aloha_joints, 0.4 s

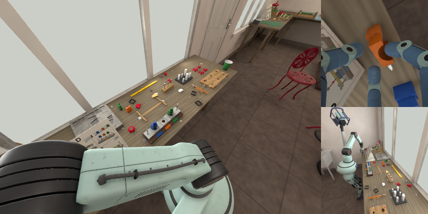R joints -63 46 90 -9 41 -49, 237 503 60, 1 0 -100, -49 87 0, 31, tips 0 -24 147, 20 12 147, -20 11 147. Torso joints 298. Base. Camera 24 156 725, 44 -45 -78, -72 -70 0
[-1.103, 0.797, 1.574, -0.152, 0.721, -0.863, 0.22, 0.000, -0.024, 0.147, 0.020, 0.012, 0.147, -0.020, 0.011, 0.147, 0.298, 0.000, 0.000, 0.000]

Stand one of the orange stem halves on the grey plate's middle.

[-1.102, 0.799, 1.574, -0.152, 0.717, -0.862, 0.13, 0.000, -0.014, 0.147, 0.011, 0.007, 0.147, -0.012, 0.006, 0.147, 0.298, 0.000, 0.000, 0.000]
